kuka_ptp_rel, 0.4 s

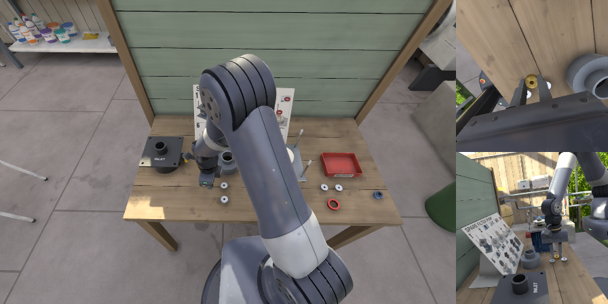R joints -36 50 99 0 32 -48, 389 240 68, -1 -1 -100, 99 -11 -1, 23. Torso joints 503. Base. Camera 14 158 799, 59 2 -81, 4 -100 0

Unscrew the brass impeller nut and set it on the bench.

PTP_REL {A1 -0.76, A2 6.57, A3 -1.58, A4 0.01, A5 -5.35, A6 4.66}
GRIP(0.1)
